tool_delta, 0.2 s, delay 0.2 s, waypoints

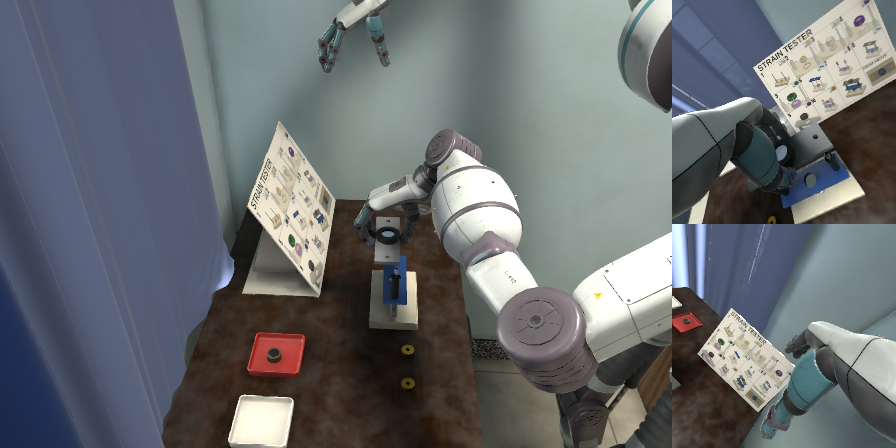R 38 507 1360, 0 100 0, -99 0 -16, 119, tips 21 -14 152, 30 130 154, 6 130 155. L 99 777 1020, -2 100 1, 100 2 -8, 49, tips 21 -24 153, 34 -93 155, 9 -93 154. Base. Camera 976, -1 59 81, 100 2 0

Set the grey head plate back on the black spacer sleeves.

R500500499500500500500 L500507505500499501486t501483497i499509499m500508498 B500500500
